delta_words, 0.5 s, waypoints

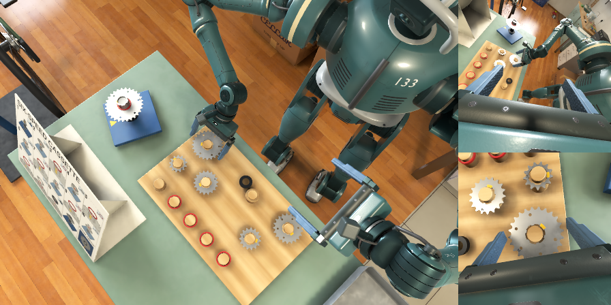R -53 1038 384, -38 83 -40, -75 -2 67, 110. L 174 635 147, -49 53 70, 66 -30 69, 110. Base. Camera 1084, 2 95 32, 100 -2 0

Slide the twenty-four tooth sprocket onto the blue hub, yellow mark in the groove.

R right 0 close 24 L down 1 B499500500
